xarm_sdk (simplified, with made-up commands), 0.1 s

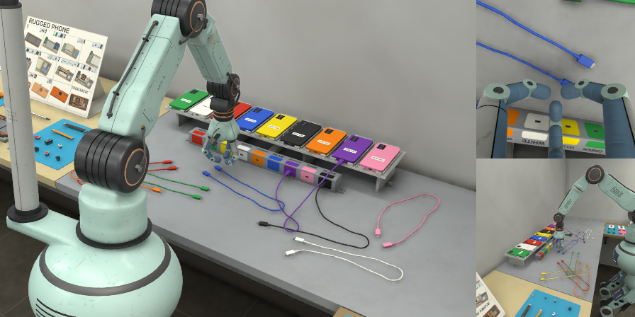R 492 32 34, -1 0 -100, 34 94 0, 16, tips 0 -16 132, 14 8 133, -14 8 133. Base. Camera -865 -771 1019, 74 41 -53, 48 -87 0
arm.set_servo_cartesian([491.5, 32.1, 34.5, 180.0, -0.5, 160.0])
arm.set_gripper_position(96)
arm.move_thumb(0.0, -15.6, 132.5)
arm.move_index(13.8, 8.0, 132.8)
arm.move_middle(-14.2, 8.4, 132.6)
base.move(0.0, 0.0, 0.0)

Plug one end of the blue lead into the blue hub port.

arm.set_servo_cartesian([485.3, 31.6, 7.5, 179.9, -0.4, 159.6])
arm.set_gripper_position(94)
arm.move_thumb(0.0, -15.7, 132.4)
arm.move_index(13.5, 7.5, 132.8)
arm.move_middle(-14.3, 8.3, 132.6)
